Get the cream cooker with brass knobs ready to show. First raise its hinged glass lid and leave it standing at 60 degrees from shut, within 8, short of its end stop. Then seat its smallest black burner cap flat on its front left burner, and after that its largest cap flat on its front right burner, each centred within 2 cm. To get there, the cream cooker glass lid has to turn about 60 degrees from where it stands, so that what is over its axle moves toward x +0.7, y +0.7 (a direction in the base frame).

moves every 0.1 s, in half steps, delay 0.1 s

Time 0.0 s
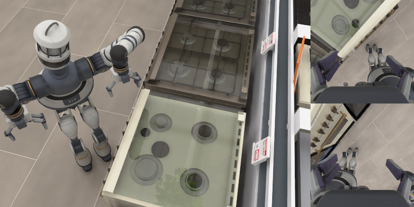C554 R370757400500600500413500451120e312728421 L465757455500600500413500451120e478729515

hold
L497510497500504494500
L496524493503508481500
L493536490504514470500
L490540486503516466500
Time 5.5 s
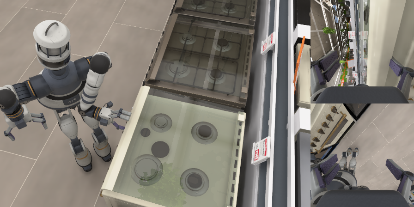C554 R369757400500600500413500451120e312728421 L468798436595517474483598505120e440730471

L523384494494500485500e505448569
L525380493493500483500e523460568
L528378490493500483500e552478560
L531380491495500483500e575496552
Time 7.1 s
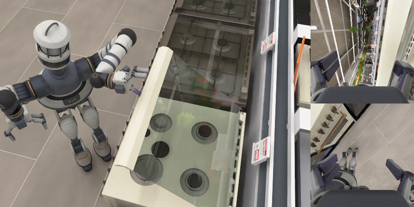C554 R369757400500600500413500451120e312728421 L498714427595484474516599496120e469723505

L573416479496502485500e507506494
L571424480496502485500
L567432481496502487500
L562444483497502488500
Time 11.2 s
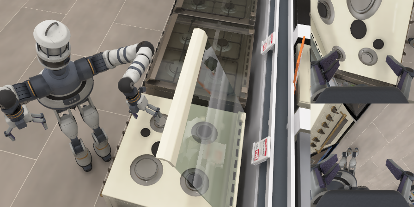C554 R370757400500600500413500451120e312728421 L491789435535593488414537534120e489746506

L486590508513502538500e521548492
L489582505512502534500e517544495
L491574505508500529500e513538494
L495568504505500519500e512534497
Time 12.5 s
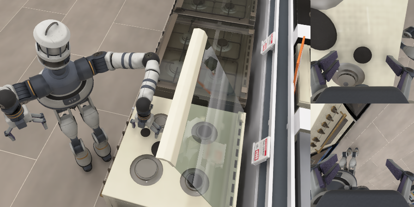C554 R369757400500600500413500451120e312728421 L487821437501600500408501538120e495761504

L500500500500500500460
hold
L500500500500500500460
L500500500500500500460
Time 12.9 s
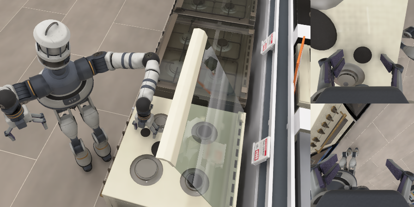C554 R370757400500600500413500451120e312728421 L487821437501600500408501538079e495761504

L500500500500500500460
L500500500500500500460
L500500500500500500490
L500500500500500500490
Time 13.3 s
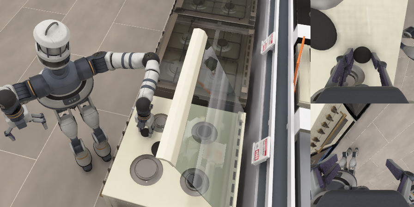C554 R370757400500600500413500451120e312728421 L487821437501600500408501538050e495761505

L500490500500500500490
L500472500
L513458509
L531454522
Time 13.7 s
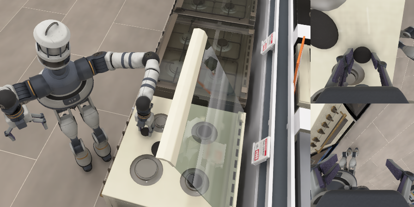C554 R370757400500600500413500451120e312728421 L487817437501600500408501538050e495760505

L550466538
L563480547
L568494550
L560500545e511518539
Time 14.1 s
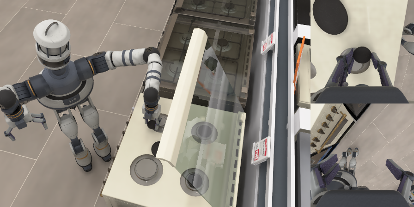C554 R370757400500600500413500451120e312728421 L497811445500600499408500538050e496759512

L550508538502500499500
L537518527
L523524516
L510526507
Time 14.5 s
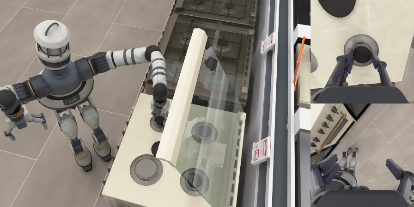C554 R370757400500600500413500451120e312728421 L506813452500600500408500538050e498762518

L503520503
hold
hold
L500500500501500502540
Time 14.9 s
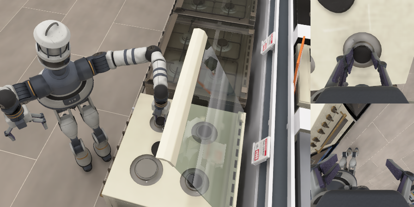C554 R370757400500600500413500451120e312728421 L507817453501600500408501538050e498764519

L500500500501500502540
L500500500500500500540
L500502500500500500540
L500500500500500500540
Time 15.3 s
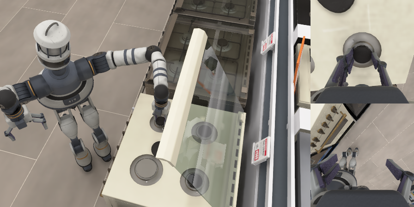C554 R370757400500600500413500451120e312728421 L507817453500600500408500538052e498764519

L500500500500500500540
L500500500500502500539
L500500500
L500500500500500500500
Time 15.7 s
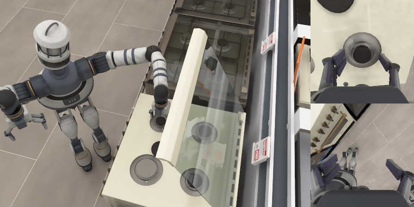C554 R370757400500600500413500451120e312728421 L507817453500600500408500539090e498764519

hold
hold
hold
L499496498
L499476488498498501500
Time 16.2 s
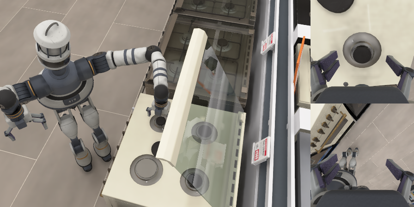C554 R370757400500600500413500451120e312728421 L507817453500600500408500539120e498764519

L498456471498494501500
L497460438494482502500
L497480407488472503500
Re500500500 L495496387484466502500e483496416
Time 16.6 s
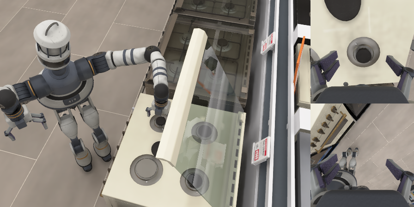C554 R369757400500600500413500451120e312728421 L507810447499600498406500534120e497760514

L496502381484464502500
L493510386484466502500
L494520398484468500500
L498538426487476499500
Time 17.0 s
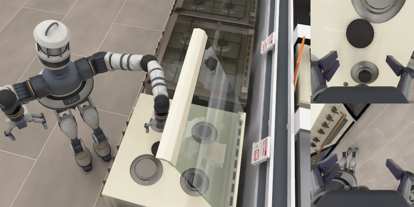C554 R370757400500600500413500451120e312728421 L506810425498599489401499511120e492760497

L500550456491486498500
L502550479
L502540491
L501522498
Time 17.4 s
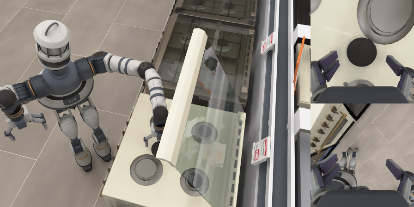C554 R370757400500600500413500451120e312728421 L506819414500599484400500500120e490764489

L500510500
hold
hold
hold
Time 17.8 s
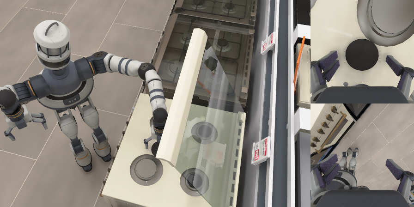C554 R370757400500600500413500451120e312728421 L506821414500599483400500500120e490764489

L502502499500498500460
L502502499500498500460
L500502500500498500460
hold
hold
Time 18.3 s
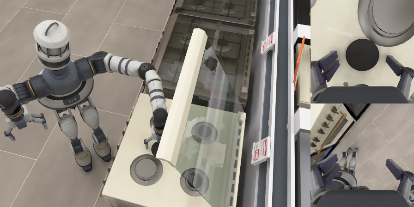C554 R370757400500600500413500451120e312728421 L506822414500599483400500498115e490764489

L500500500500502500460
L500502500500502500490
L499498498500500500490
L499484498500500500490
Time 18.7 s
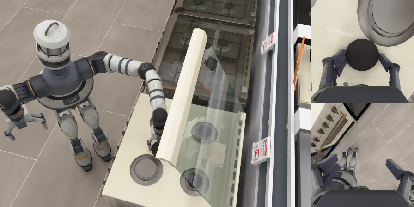C554 R370757400500600500413500451120e312728421 L506822414500599483400500499090e490764489

L499466496498500501500e498492499
L489452482e488488487
L475452463496500501500
L460466440496500499500
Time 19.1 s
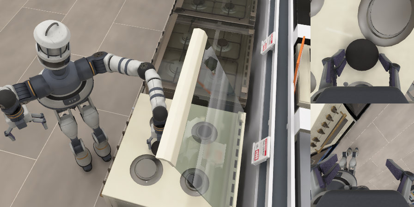C554 R370757400500600500413500451120e312728421 L505816412500598482400500499090e489763488

L453484430494500500500
L450496427494500500500
L453498430492500500500
L457502435
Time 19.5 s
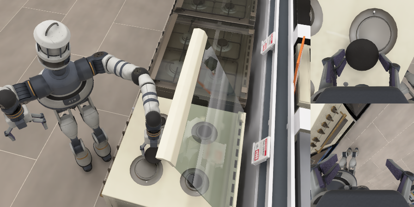C554 R370757400500600500413500451120e312728421 L497812400499598479400499499090e482762477

L463506444496500499500
L474516459
L485526475498500499500
L494526487
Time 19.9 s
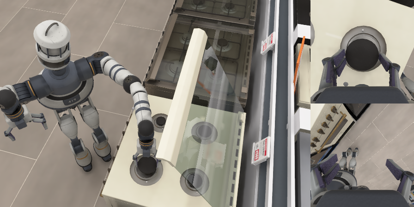C554 R369757400500600500413500451120e312728421 L490813389499597477400499499090e472764467

L498522494
L499512498
hold
hold
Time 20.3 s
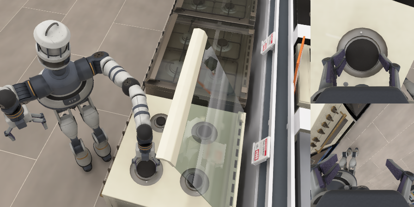C554 R369757400500600500413500451120e312728421 L489817387500597476400500499090e472766466

hold
L500498500500500500500
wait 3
L500500500500500500530
hold
hold
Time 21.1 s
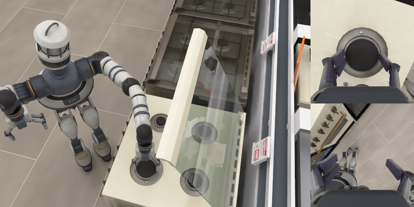C554 R370757400500600500413500451120e312728421 L489818387500597476400500499090e472766466

hold
hold
hold
hold
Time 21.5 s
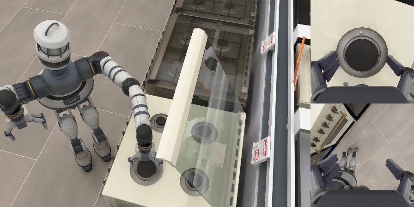C554 R370757400500600500413500451120e312728421 L489818387500597476400500499120e471766466

hold
L499490502
L499468511498500501500
L496442522
L488424539
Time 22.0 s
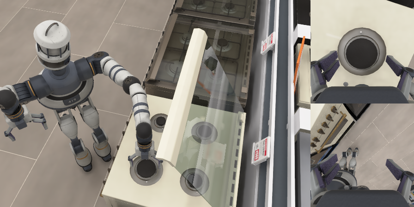C554 R370757400500600500413500451120e312728421 L488814388500597476400500499120e472764467

L477418552
L470418562
L469422567e528452563
L470428562e522464556
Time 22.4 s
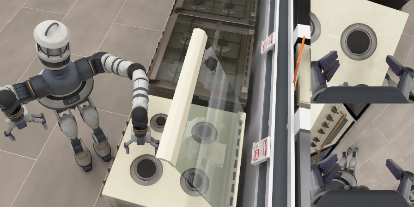C554 R370757400500600500413500451120e312728421 L484798398501597475400501499120e478753478

L473440553
L479452543
L484466532
L490482517
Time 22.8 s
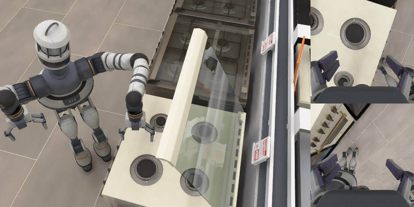C554 R370757400500600500413500451120e312728421 L479786408501597475400500499120e482746488

hold
hold
hold
hold
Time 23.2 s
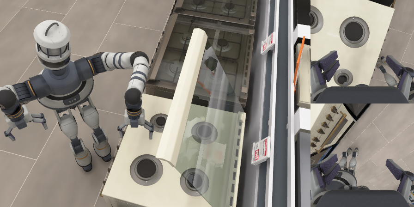C554 R370757400500600500413500451120e312728421 L478785410500597475400500499120e482745489

hold
hold
hold
hold
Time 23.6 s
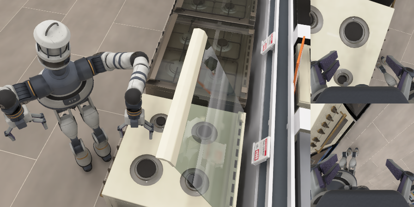C554 R370757400500600500413500451120e312728421 L478785410500597476400500499120e482745489

hold
hold
hold
hold
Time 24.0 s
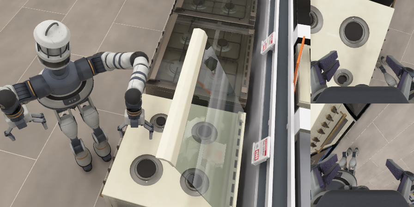C554 R370757400500600500413500451120e312728421 L478785410500597476400500499120e482745489

done
